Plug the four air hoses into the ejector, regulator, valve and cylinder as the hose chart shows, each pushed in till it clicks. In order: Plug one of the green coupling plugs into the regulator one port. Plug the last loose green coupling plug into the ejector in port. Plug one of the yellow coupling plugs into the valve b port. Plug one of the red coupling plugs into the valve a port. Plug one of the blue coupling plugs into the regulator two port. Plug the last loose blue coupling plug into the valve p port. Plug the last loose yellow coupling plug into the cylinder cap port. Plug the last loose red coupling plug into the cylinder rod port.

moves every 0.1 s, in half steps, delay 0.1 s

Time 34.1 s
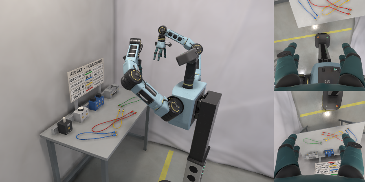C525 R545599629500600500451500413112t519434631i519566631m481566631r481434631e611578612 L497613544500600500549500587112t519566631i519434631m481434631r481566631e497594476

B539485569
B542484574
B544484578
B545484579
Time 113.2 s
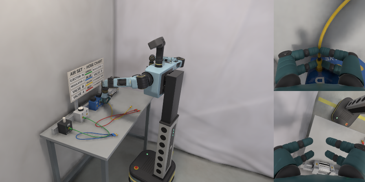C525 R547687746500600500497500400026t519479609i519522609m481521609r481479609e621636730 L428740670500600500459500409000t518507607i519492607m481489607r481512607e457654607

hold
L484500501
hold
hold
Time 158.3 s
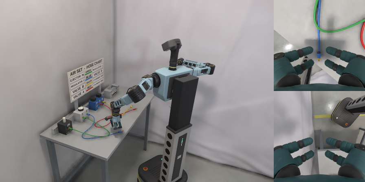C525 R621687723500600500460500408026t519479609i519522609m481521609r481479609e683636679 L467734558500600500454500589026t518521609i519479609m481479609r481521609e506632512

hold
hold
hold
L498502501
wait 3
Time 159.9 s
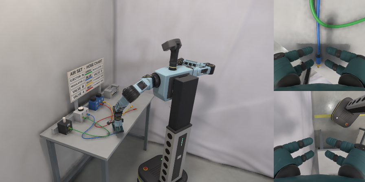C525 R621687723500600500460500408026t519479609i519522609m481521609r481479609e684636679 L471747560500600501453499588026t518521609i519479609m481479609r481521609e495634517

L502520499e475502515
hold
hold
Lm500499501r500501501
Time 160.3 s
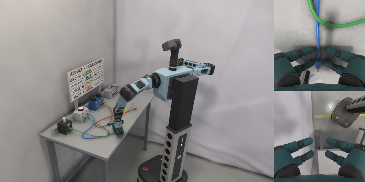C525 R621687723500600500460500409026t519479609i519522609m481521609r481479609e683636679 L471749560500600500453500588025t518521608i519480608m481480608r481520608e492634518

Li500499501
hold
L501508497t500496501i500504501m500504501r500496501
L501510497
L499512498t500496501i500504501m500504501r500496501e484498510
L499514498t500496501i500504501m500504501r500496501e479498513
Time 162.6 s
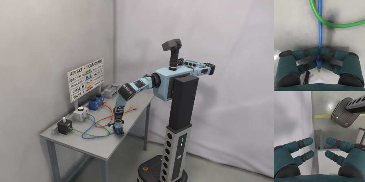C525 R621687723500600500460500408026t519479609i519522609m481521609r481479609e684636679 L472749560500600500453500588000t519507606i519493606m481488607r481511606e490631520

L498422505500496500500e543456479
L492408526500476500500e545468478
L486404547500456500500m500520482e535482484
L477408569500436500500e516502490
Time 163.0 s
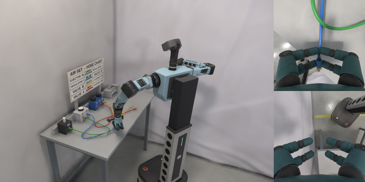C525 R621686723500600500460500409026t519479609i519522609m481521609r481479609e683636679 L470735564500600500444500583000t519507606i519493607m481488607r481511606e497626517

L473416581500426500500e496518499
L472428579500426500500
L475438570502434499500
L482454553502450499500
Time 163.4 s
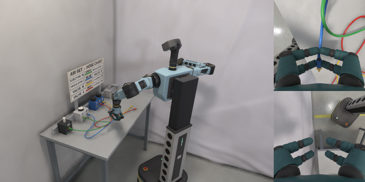C525 R621686723500600500460500408026t519479609i519522609m481521609r481479609e684636679 L466722577499600500416499554000t519507606i519493607m481488607r481511606e495628517

L488466538500464500500
L494480521500480500500
hold
hold
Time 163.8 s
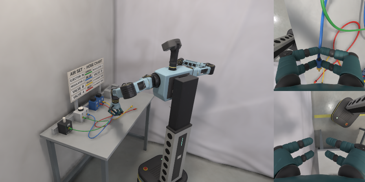C525 R621687723500600500460500408026t519479609i519522609m481521609r481479609e683636679 L464718581500600500408500539000t519507606i519493607m481488607r481510606e493630518

hold
hold
L496500514499486498500
L491500529499470498500i500518482
L482500553499446498500
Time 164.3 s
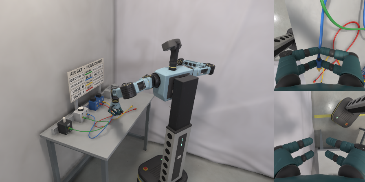C525 R621686723500600500460500409026t519479609i519522609m481521609r481479609e684636679 L464718583500600500407500536000t519507606i519493607m481488607r481510606e490631520

L476500572501426497500
L473500588501412497500
L469500595501406497500
L467502602501404497500
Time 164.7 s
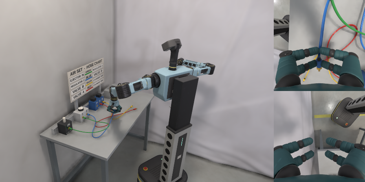C525 R621687723500600500460500408026t519479609i519522609m481521609r481479609e684636679 L460718595502600500400502494000t519507606i519493607m481488607r481510606e479635529

L467506608501404497500
L465510614502408499500
L464514616504414499500
L464520616504424501500r500482484
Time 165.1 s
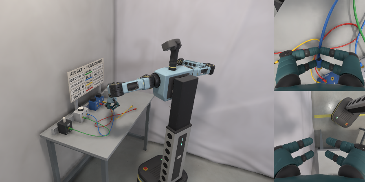C525 R621687723500600500460500408026t519479609i519522609m481521609r481479609e684636679 L454719613503600502418503443000t519507606i519493607m481488607r481510606e468639544

L462524612504434501500e457518603
L459534601504446501500
L454540588504454501500
L449552566504464501500
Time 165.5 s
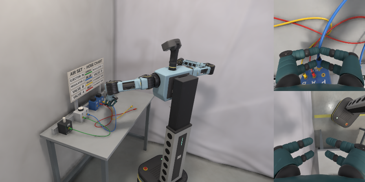C525 R621687723500600500460500408026t519479609i519522609m481521609r481479609e684636679 L448723630503600504442505419000t519507606i519493607m481488607r481510606e462642557

L447558548504474501500
L443560532504482501500
L445556523505488502500
L445544519505492502500
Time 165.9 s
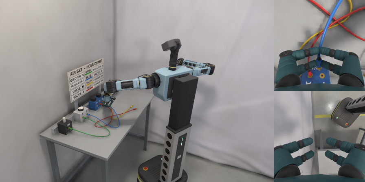C525 R621687723500600500460500408026t519479609i519522609m481521609r481479609e684636679 L438734641503600506459507409000t519507606i519493607m481488607r481510606e460648573

L448530516
L456518513503498501500
L465510510503500501500
L480506505503500501500
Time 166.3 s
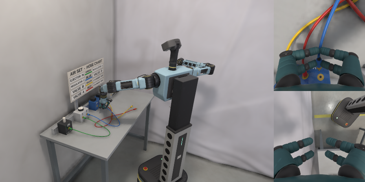C525 R621687723500600500460500408026t519479609i519522609m481521609r481479609e684636679 L429739644503600508461508408000t519507606i519493607m481488607r481510606e461651579

hold
L497498499
L499498498
hold
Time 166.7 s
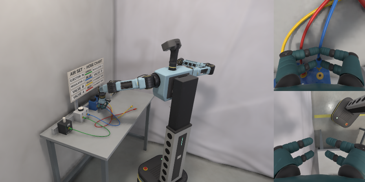C525 R621687723500600500460500409026t519479609i519522609m481521609r481479609e684636679 L427739644502600509461509408000t519507606i519493607m481488607r481510606e461651580

hold
L492498501
L484498501
L476498504
L476500504
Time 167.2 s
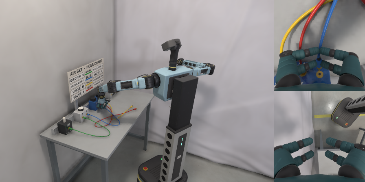C525 R621687723500600500460500409026t519479609i519522609m481521609r481479609e684636679 L426739645502600509461509408000t519507606i519493607m481488607r481510606e461652580

L479500505
L480500505
L483498506
L485498505
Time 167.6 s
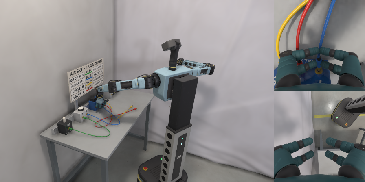C525 R621687723500600500460500408026t519479609i519522609m481521609r481479609e684636679 L422739646502600509461509408000t519507606i519493607m481488607r481510606e462653585

Li500518482
hold
hold
hold
L490500501
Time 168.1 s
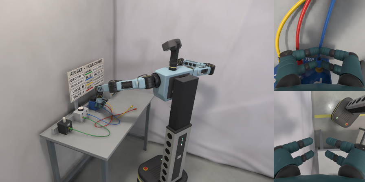C525 R621687723500600500460500409026t519479609i519522609m481521609r481479609e684636679 L421739647502600509461509408000t519507606i519493607m481488607r481510606e462653586

L484502503
L480502505500500500500
L479500505
L480500505
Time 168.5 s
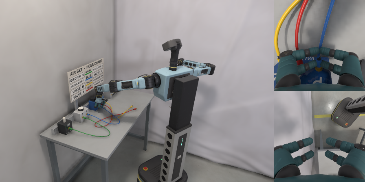C525 R621687723500600500460500409026t519479609i519522609m481521609r481479609e684636679 L419739647502600509461509408000t519507606i519493607m481488607r481510606e462654588

L482500504
hold
L484502503
hold
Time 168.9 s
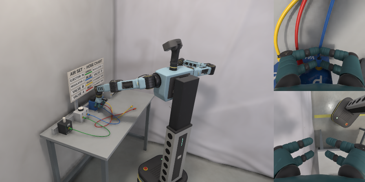C525 R622687723500600500460500409026t519479609i519522609m481521609r481479609e684636679 L419739647501600509461509409000t519507606i519493607m481488607r481509606e463654589

hold
L492502501
L497502499
L501502497
L503502497
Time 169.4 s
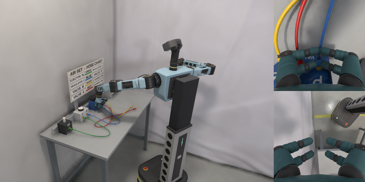C525 R621687723500600500460500408026t519479609i519522609m481521609r481479609e683636679 L419739647501600509461509408000t519507606i519493607m481488607r481509606e462654588

L503502497
L503502497
hold
hold
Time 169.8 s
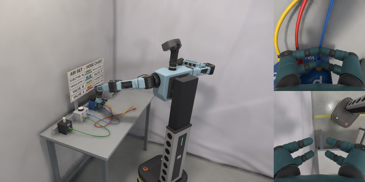C525 R621687723500600500460500408026t519479609i519522609m481521609r481479609e683636679 L419739647501600509461509408000t519507606i519493607m481488607r481509606e462653587

hold
L501502497t500489491i500516484m500518484r500484487
L499502498497500499500t500497497i500507493m500510493r500493495
L499500498t500507501i500494500m500498499r500504501
L499496498496500499500t500511503i500489502m500494502r500508504
L501482497t500511503i500488502m500493502r500509504
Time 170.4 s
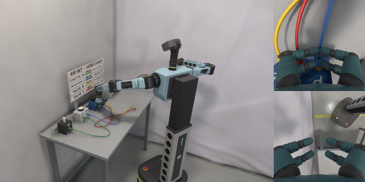C525 R621687723500600500460500408026t519479609i519522609m481521609r481479609e684636679 L419739647502600508461508408000t519508607i519492607m481487608r481511606e462654588

L505462496498502501500m500494502r500508504
L523440492498504501500t500502500i500497501m500497501r500504501
L542424488498508501500m500499500r500501500
L571418484498516501500m500501500r500499499
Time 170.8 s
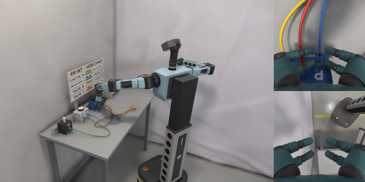C525 R621687723500600500460500408026t519479609i519522609m481521609r481479609e684636679 L421733647501600507460506409021t519519609i519481609m481481609r481519610e460649582

L592420485498528501500
L614434495496554499500
L631448506496580499500
L641466522496604499500e499482496
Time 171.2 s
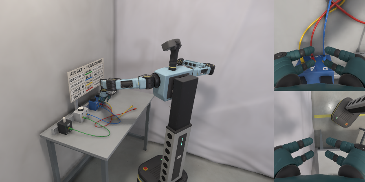C525 R621687723500600500460500409026t519479609i519522609m481521609r481479609e684636679 L433721645501600506447505416021t519518609i519482609m481482609r481518609e460644574

L644480533496620499500e498488520
L645494539496630499500e498496545
L641502542497634499500e500502555
L635514542498624501500
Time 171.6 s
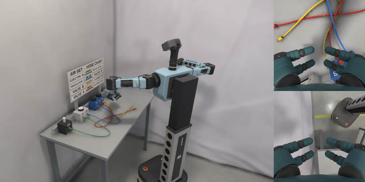C525 R621687723500600500460500409026t519479609i519522609m481521609r481479609e684636679 L460717651502600501404502474021t519518609i519482609m481482609r481518609e459642577

L627528539500610500500
L610544532500584500500
L591554526500558500500
L573560522501536502500
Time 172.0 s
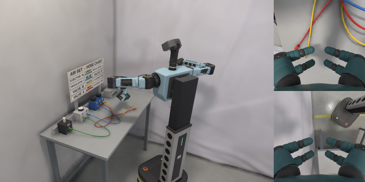C525 R621687723500600500460500408026t519479609i519522609m481521609r481479609e684636679 L480722658502600499406502533021t519518609i519482609m481482609r481518609e461645588

L558562516503522501500
L544552512503514501500
L532538506503508501500
L518522502
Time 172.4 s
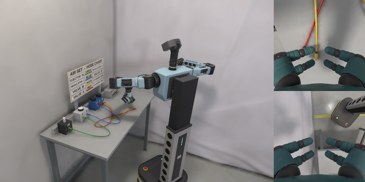C525 R621687723500600500460500408026t519479609i519522609m481521609r481479609e684636679 L490732661501600499411501546021t519518609i519482609m481482609r481518609e463650595

hold
hold
hold
hold
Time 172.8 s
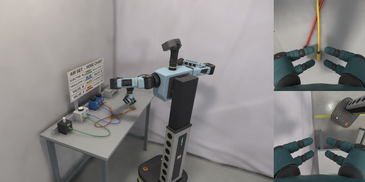C525 R621687723500600500460500409026t519479609i519522609m481521609r481479609e684636679 L491734661500600500412500547021t519518609i519482609m481482609r481518609e463651596

hold
hold
L499498496
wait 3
L502512506t500503500i500497500m500497500r500503500
L506526513
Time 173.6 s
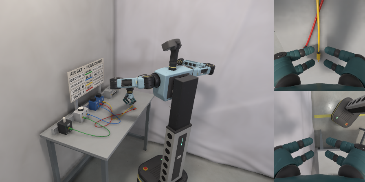C525 R621687723500600500460500408026t519479609i519522609m481521609r481479609e684636679 L491734661500600500412500547021t519518609i519482609m481482609r481518609e463650595

L510542522500502500500t500502500
L513552525
L509554520
L505550513
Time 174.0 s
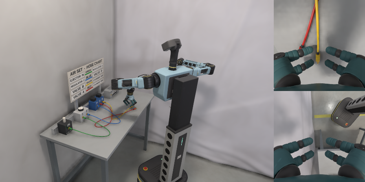C525 R621687723500600500460500408026t519479609i519522609m481521609r481479609e684636679 L493742665500600499412501548026t519521609i519479610m481479609r481521609e466655601

L496538508503498501500
L491528505503494501500
L489520504
L492516503e505502509
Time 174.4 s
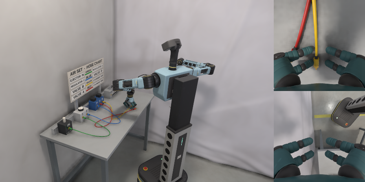C525 R621687723500600500460500408026t519479609i519522609m481521609r481479609e684636679 L492748667500600500411500546026t519521609i519479610m481479609r481521609e468658603

L496510501500498500500
L497506499
hold
hold
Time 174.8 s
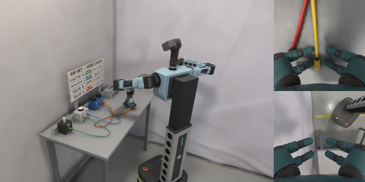C525 R621687723500600500460500409026t519479609i519522609m481521609r481479609e684636679 L492749667500600500411500545025t519521609i519479609m481479609r481521609e468658604

L497508499t500498501i500502501m500502501r500498501
L497510499t500496501i500504501m500504501r500496501
L497512499t500495501r500496501
L499514496t500495501i500504501m500504501r500495501
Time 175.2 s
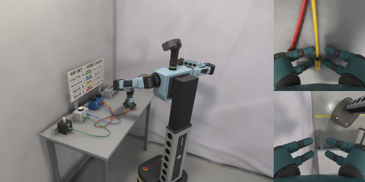C525 R621687723500600500460500409026t519479609i519522609m481521609r481479609e684636679 L491749668500600500411500545020t519518609i519482608m481482608r481518609e468658604

Lt500496501i500504501m500504501r500496501
Lt500496501i500504501m500504501r500496501
Lt500496501i500504501m500504501r500496501
Lt500496501i500504501m500499501r500501501
